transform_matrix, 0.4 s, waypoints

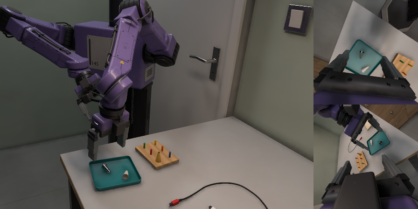R 459 167 133, 49 76 -43, 48 -64 -60, 94. L 576 247 71, -8 -14 -99, -92 39 2, 94. Camera 1211 600 527, -87 -29 -39, -34 94 7
right matrix: 0.730 0.480 0.485 0.459 -0.082 -0.644 0.761 0.167 0.678 -0.595 -0.431 0.133; gripper: 0.094
left matrix: -0.382 -0.921 -0.084 0.576 -0.910 0.390 -0.143 0.247 0.164 0.022 -0.986 0.071; gripper: 0.094

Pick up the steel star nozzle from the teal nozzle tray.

right matrix: 0.731 0.481 0.485 0.459 -0.081 -0.644 0.760 0.168 0.678 -0.595 -0.432 0.133
left matrix: -0.423 -0.904 -0.065 0.582 -0.894 0.428 -0.130 0.237 0.145 0.003 -0.989 0.068
